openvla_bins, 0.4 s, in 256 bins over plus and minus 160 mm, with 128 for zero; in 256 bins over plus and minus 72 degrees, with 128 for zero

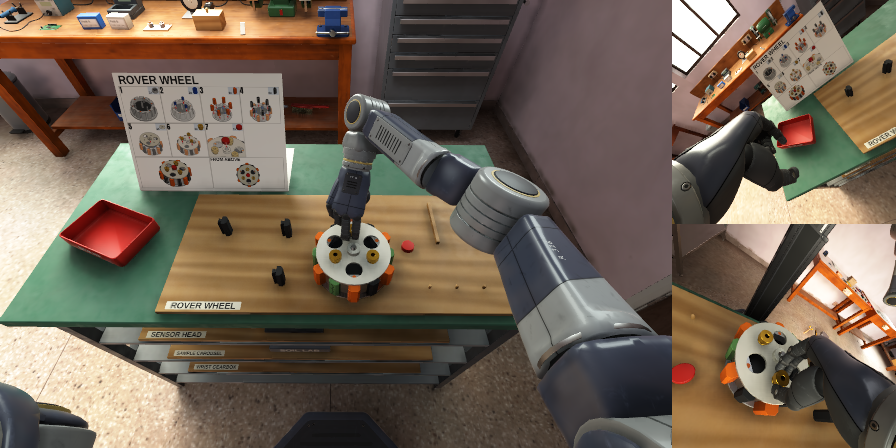R 39 9 679, 0 61 79, -30 75 -59, 19, tips 16 29 124, 24 62 126, 6 64 125, -10 43 56, -22 42 51. L -498 9 418, 0 62 79, 0 79 -62, 25, tips 15 -19 125, 15 -75 126, 6 -44 75, -10 -40 66, -21 -39 59. Base. Head 0 52. Camera 638, 0 -61 -79

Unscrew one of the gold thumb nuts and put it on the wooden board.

129 129 128 128 174 186 73 128 123 128 128 133 128 128 133 128 128 128 128 128 128 128 129 128 128 128 128 128 67 128 128 128 128 128 128 128 128 128 128 128 128 128 128 128 128 128 128 128 128
